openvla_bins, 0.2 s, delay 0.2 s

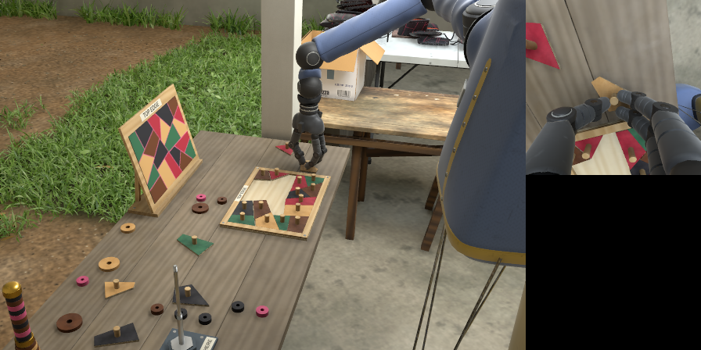R 146 -48 2036, -1 88 48, 81 28 -51, 9, tips 0 -16 176, 15 15 178, -15 15 178. Base. Camera 966, 0 -88 -48

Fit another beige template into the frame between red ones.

128 115 119 128 123 125 12 128 128 128 128 128 128 128 128 128 128 128 128
